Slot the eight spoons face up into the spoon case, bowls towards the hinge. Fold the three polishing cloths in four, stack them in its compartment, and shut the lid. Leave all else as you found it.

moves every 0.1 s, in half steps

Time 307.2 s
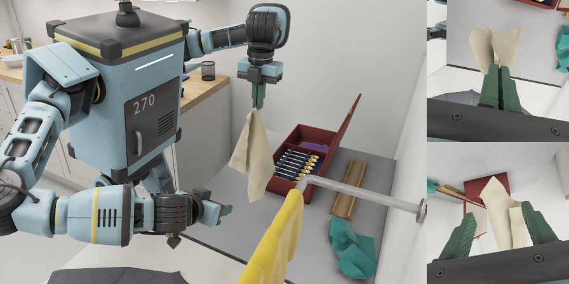C531 R500644411544553573414500552060e401599362 L530597458500600500586500449002e546559531

hold
hold
hold
hold
hold
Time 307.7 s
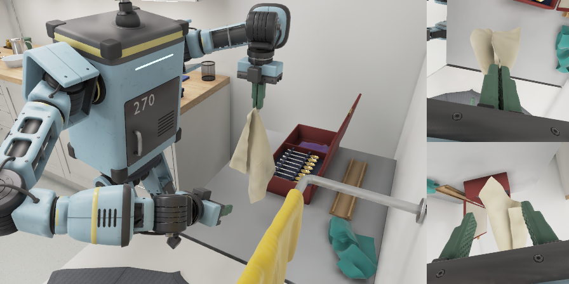C531 R500644411544553573414500552060e401599362 L530597458500600500586500449002e546559531

hold
hold
hold
hold
hold
hold
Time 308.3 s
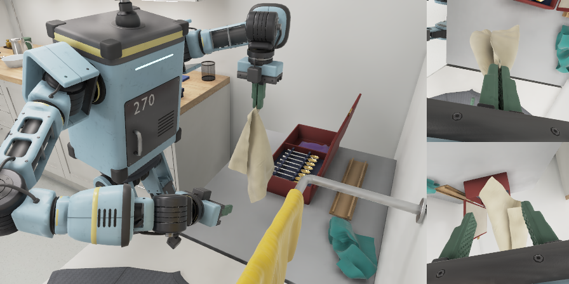C531 R500644411544553573414500552060e401599362 L530597458500600500586500449002e546559531

R502498504502500499500 L500500500500504500500
R502498508504500498496 L502500499500508500500
R503498514505500497500 L501498497500514500500
R503496519507500496497 L500498496500520500500
R504492522508500494500 L502498495500526500500
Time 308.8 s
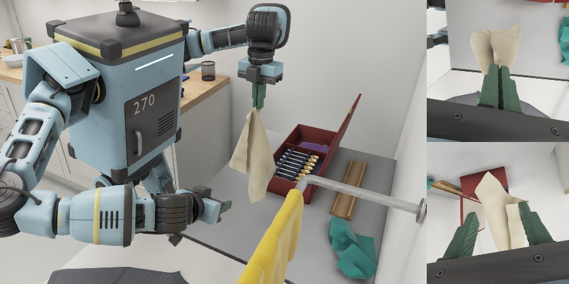C531 R501643415545548575414500552053e401600363 L530596457500600500578500438002e546559530

R506492526510500493497 L502498495500530500500
R506494526513500494500e505508502 L502498495500530500500e497486499
R506492526513500494497e505508502 L502498495500530500500e495476503
R505492529510500493500 L502496495500532500500
R505492529510500493496 L502496495498532501500
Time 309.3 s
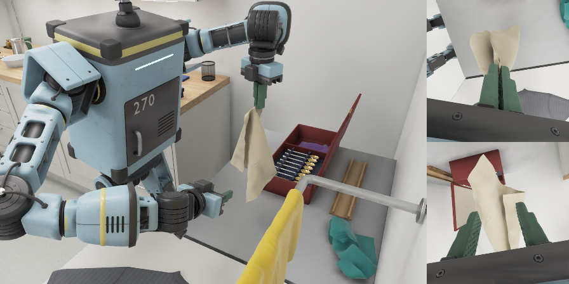C531 R502641421548538579414500552047e402603364 L530596456500600500559500419002e545557529

R504494527511500495500 L502498495498532501500
R506494526513500494497 L503496496500532500500
R505494524510500493500 L502496495500532500500
R504494521508500494500 L502498495500530500500e497496495
R503496514 L502498495500530500500
